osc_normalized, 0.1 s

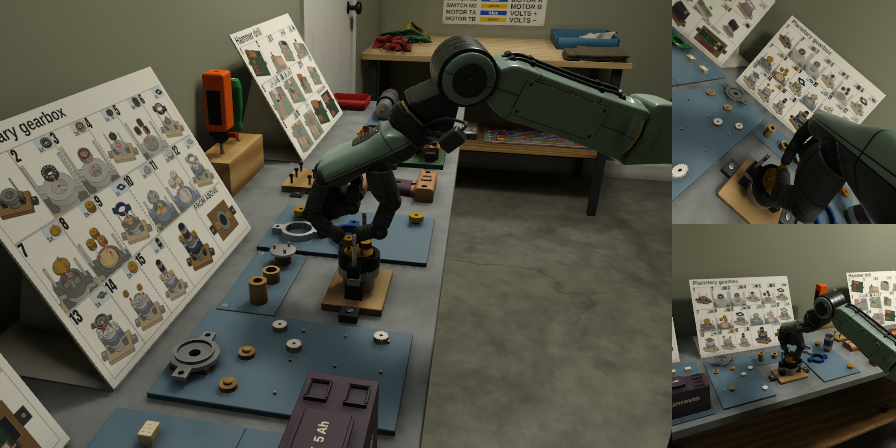R 585 -69 71, 6 -2 -100, 95 -30 6, 2, tips 23 40 129, 25 68 131, 8 54 75, -13 52 67. Camera 753 659 437, -19 -89 -42, -98 21 0

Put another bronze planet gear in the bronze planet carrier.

[0.000, 0.000, 0.000, 0.000, 0.000, 0.000, 0.99, 0.000, 0.000, 0.000, 0.000, 0.000, 0.000, 0.000, 0.000, 0.000, 0.000, 0.000, 0.000]
